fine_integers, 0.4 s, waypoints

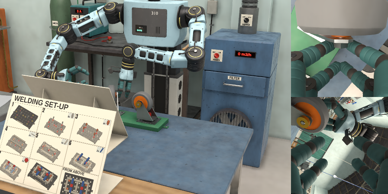R 411 -213 981, -23 97 6, -54 -18 82, 37, tips 18 -27 131, 19 27 131, -19 26 131, -19 -26 131. L 366 -27 907, 8 -15 -99, -85 -53 1, 13, tips 18 16 131, 19 -13 130, -19 -4 130, -19 7 130. Base. Camera 1913 782 1495, -86 -38 -33, -41 91 1
41100,-21342,98053,-8095,18194,20746,3729,1844,-2684,13094,1857,2666,13100,-1857,2634,13115,-1857,-2633,13125,36623,-2722,90651,26587,-14818,2172,1256,1789,1586,13113,1857,-1290,12970,-1857,-378,13015,-1857,694,13028,0,0,0

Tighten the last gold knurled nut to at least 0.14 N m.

39824,-22214,101032,-8023,18257,20666,3768,1849,-2680,13097,1857,2691,13093,-1857,2662,13142,-1857,-2596,13135,36065,-4732,90604,28966,-10028,2416,0,1788,487,12713,2157,409,12170,-1857,1222,12115,-1857,-906,12228,4,0,-2
